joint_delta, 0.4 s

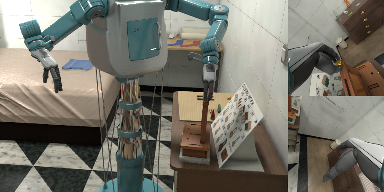R joints -43 33 72 123 76 -84 -21, 189 -540 395, 0 1 -100, 100 -1 0, 96, tips 15 -12 123, 21 106 124, 4 106 125. L joints 80 19 -105 82 59 -37 37, 517 1 308, 2 -2 -100, -73 69 -3, 18, tips 16 -31 124, 24 -63 125, 6 -63 125. Torso joints 552. Base. Camera 1310 -1065 832, -69 62 -38, 66 75 1

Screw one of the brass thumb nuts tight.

R500501500500500500500500t500500500i500500500 L490494521408830537013485t500490497i499507498m500504499 B500500500
